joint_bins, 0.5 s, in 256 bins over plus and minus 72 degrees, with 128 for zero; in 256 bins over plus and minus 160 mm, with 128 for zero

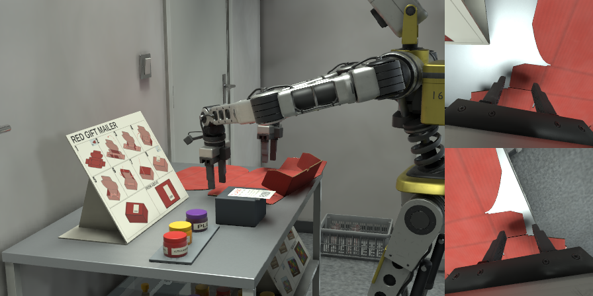R joints 80 26 -98 59 92 -73 33, 563 -184 862, 0 7 -100, 0 -100 -7, 55. L joints 75 26 -87 58 84 -78 31, 564 187 862, 0 -7 -100, -1 -100 7, 55. Torso joints 445. Base. Camera -384 1810 1355, 49 -85 -20, -87 -49 -2

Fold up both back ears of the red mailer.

125 125 128 123 127 130 126 126 126 126 127 125 128 131 128 128 128 128 128 128
